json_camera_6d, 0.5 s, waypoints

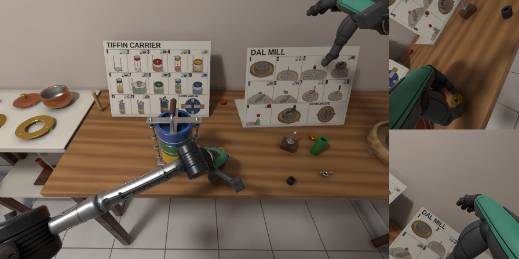R 295 -221 441, -10 17 98, -14 -98 15, 96, tips 15 -19 120, 21 113 120, 3 113 122, -12 114 118, -26 105 102. L 68 145 590, 0 69 72, -57 59 -57, 11, tips 15 -29 124, 15 -65 125, 6 -44 68, -10 -40 60, -21 -40 54. Base. Head 0 42. Camera 542, 0 -70 -72
{"right": {"position": [0.295, -0.221, 0.441], "rotation": [-0.984, 0.125, -0.125, -0.144, -0.978, 0.151], "gripper": 0.096, "thumb": [0.015, -0.019, 0.120], "index": [0.021, 0.113, 0.120], "middle": [0.003, 0.113, 0.122], "ring": [-0.012, 0.114, 0.118], "little": [-0.026, 0.105, 0.102]}, "left": {"position": [0.068, 0.145, 0.590], "rotation": [0.822, 0.409, -0.396, -0.569, 0.593, -0.569], "gripper": 0.011, "thumb": [0.015, -0.029, 0.124], "index": [0.015, -0.065, 0.125], "middle": [0.006, -0.044, 0.068], "ring": [-0.010, -0.040, 0.060], "little": [-0.021, -0.040, 0.054]}, "base": [0.000, 0.000, 0.000], "head": [0.000, 0.734]}

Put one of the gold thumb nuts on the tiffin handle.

{"right": {"position": [0.295, -0.221, 0.441], "rotation": [-0.984, 0.125, -0.125, -0.144, -0.978, 0.150], "gripper": 0.096, "thumb": [0.015, -0.019, 0.119], "index": [0.021, 0.113, 0.120], "middle": [0.004, 0.113, 0.122], "ring": [-0.012, 0.114, 0.118], "little": [-0.028, 0.107, 0.100]}, "left": {"position": [0.067, 0.112, 0.556], "rotation": [0.822, 0.409, -0.396, -0.569, 0.593, -0.569], "gripper": 0.000, "thumb": [0.016, -0.038, 0.122], "index": [0.016, -0.058, 0.123], "middle": [0.006, -0.044, 0.064], "ring": [-0.010, -0.041, 0.057], "little": [-0.021, -0.041, 0.051]}, "base": [0.000, 0.000, 0.000], "head": [0.000, 0.734]}
